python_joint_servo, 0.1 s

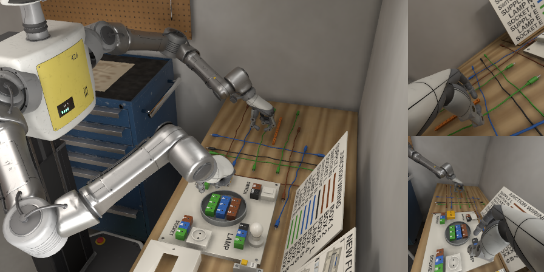R joints 52 49 -38 105 93 -72 5, 615 -121 253, -30 19 -93, 53 85 0, 14, tips 15 30 134, 16 71 136, 7 47 80, -11 43 71. L joints 23 69 -44 103 38 -47 52, 626 463 66, 0 -1 -100, -100 -6 0, 6, tips 17 -34 122, 19 -67 124, 7 -47 80, -11 -43 71. Torso joints 794. Base. Camera 912 -895 966, -30 77 -56, 94 35 -3
right.servo_j([0.915, 0.862, -0.657, 1.837, 1.626, -1.262, 0.080])
right.gripper.move(0.014)
right.move_thumb(0.015, 0.030, 0.134)
right.move_index(0.016, 0.071, 0.136)
right.move_middle(0.007, 0.047, 0.080)
right.move_ring(-0.011, 0.043, 0.071)
left.servo_j([0.398, 1.209, -0.767, 1.790, 0.664, -0.822, 0.902])
left.gripper.move(0.006)
left.move_thumb(0.017, -0.034, 0.122)
left.move_index(0.019, -0.067, 0.124)
left.move_middle(0.007, -0.047, 0.080)
left.move_ring(-0.011, -0.043, 0.071)
torso.move(0.794)
base.move(0.000, 0.000, 0.000)

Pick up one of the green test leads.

right.servo_j([0.914, 0.863, -0.657, 1.838, 1.626, -1.261, 0.081])
right.move_thumb(0.015, 0.029, 0.134)
right.move_index(0.016, 0.072, 0.136)
right.move_ring(-0.011, 0.044, 0.071)
left.servo_j([0.376, 1.171, -0.770, 1.757, 0.607, -0.805, 0.914])
left.move_middle(0.006, -0.047, 0.080)
left.move_ring(-0.011, -0.044, 0.070)
